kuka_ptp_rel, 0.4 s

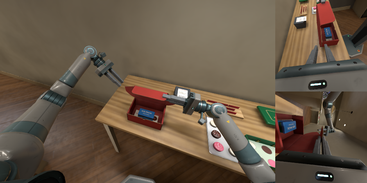R joints 20 36 -23 113 -67 49 -149, 553 -70 236, 21 98 0, 1 0 100, 6. L joints 57 37 -33 77 -81 101 -67, 658 223 214, -13 -69 -71, -98 18 0, 30. Torso joints 787. Base. Camera 137 14 666, 71 12 -70, 17 -99 0

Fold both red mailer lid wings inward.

R: PTP_REL {A1 3.18, A2 2.67, A3 -3.29, A4 0.22, A5 1.56, A6 -2.84, A7 19.96}
R: GRIP(34.0)
L: PTP_REL {A1 0.01, A2 -0.02, A3 0.01, A4 -0.06, A5 -0.02, A6 0.02, A7 -0.03}
